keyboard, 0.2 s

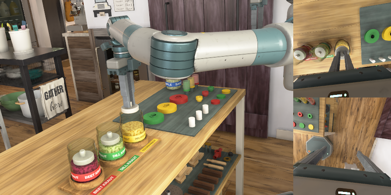R 563 255 1620, 0 100 0, 53 0 85, 128. L -97 364 981, 0 100 0, 54 0 84, 16. Base. Camera 532, -3 34 94, 100 10 0

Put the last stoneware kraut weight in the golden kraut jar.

L> f23 x8
